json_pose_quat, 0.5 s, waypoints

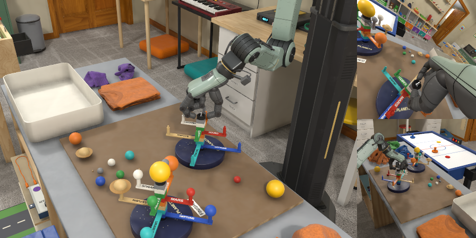R 465 283 913, 2 0 -100, 99 -12 2, 19, tips 23 29 129, 23 81 130, 8 53 78, -14 51 70. Base. Camera 691 1274 1543, -13 -84 -53, -99 16 0
{"arm": {"position": [0.465, 0.283, 0.913], "rotation": [0.008, 0.748, 0.663, 0.009], "gripper": 0.019, "thumb": [0.023, 0.029, 0.129], "index": [0.023, 0.081, 0.130], "middle": [0.008, 0.053, 0.078], "ring": [-0.014, 0.051, 0.070]}, "base": [0.000, 0.000, 0.000]}

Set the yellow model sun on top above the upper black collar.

{"arm": {"position": [0.465, 0.283, 0.929], "gripper": 0.024, "thumb": [0.023, 0.026, 0.129], "index": [0.023, 0.085, 0.130], "middle": [0.008, 0.052, 0.089], "ring": [-0.013, 0.048, 0.080]}, "base": [0.000, 0.000, -0.001]}
